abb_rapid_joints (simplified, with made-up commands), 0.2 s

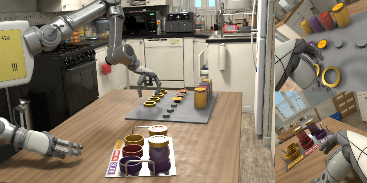R joints 44 33 -68 99 17 -21 111, 624 99 45, -12 88 -47, 99 13 0, 76, tips 11 5 133, 25 97 135, 7 97 135, -11 44 71. L joints 21 118 -71 137 37 -63 142, 340 618 71, 0 0 -100, -17 -98 0, 70, tips 12 -8 135, 26 -94 136, 7 -94 136, -11 -43 71. Torso joints 753. Base. Camera 1614 -246 484, -82 51 -25, 54 84 -6
T_ROB_R: MoveAbsJ [43.8,33.1,-67.6,99.3,17.0,-21.0,111.1], v10, fine, tool0;
T_ROB_R: g_MoveTo 75.5;
T_ROB_R: Set_thumb [11.2,5.2,133.4];
T_ROB_R: Set_index [25.2,97.0,135.1];
T_ROB_R: Set_middle [6.7,96.9,134.9];
T_ROB_R: Set_ring [-10.9,43.6,71.1];
T_ROB_L: MoveAbsJ [21.2,118.1,-70.8,137.4,37.5,-63.4,142.5], v10, fine, tool0;
T_ROB_L: g_MoveTo 69.6;
T_ROB_L: Set_thumb [11.5,-7.8,134.5];
T_ROB_L: Set_index [25.9,-93.6,135.8];
T_ROB_L: Set_middle [7.1,-93.7,135.6];
T_ROB_L: Set_ring [-11.0,-43.2,71.4];
Set_torso [753.0];
Set_base [0.0,0.0,0.0];

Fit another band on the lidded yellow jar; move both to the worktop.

T_ROB_R: MoveAbsJ [43.9,33.0,-67.7,99.3,17.0,-21.0,111.1], v10, fine, tool0;
T_ROB_R: g_MoveTo 75.1;
T_ROB_R: Set_thumb [11.1,5.6,133.4];
T_ROB_R: Set_index [26.0,96.6,134.8];
T_ROB_R: Set_middle [6.7,97.5,134.9];
T_ROB_R: Set_ring [-10.9,43.4,70.8];
T_ROB_L: MoveAbsJ [20.3,115.6,-71.5,136.1,35.3,-63.9,143.7], v50, fine, tool0;
T_ROB_L: g_MoveTo 69.8;
T_ROB_L: Set_thumb [11.2,-7.7,134.5];
T_ROB_L: Set_index [25.9,-93.8,135.8];
T_ROB_L: Set_middle [7.1,-93.8,135.6];
T_ROB_L: Set_ring [-11.0,-43.1,70.9];
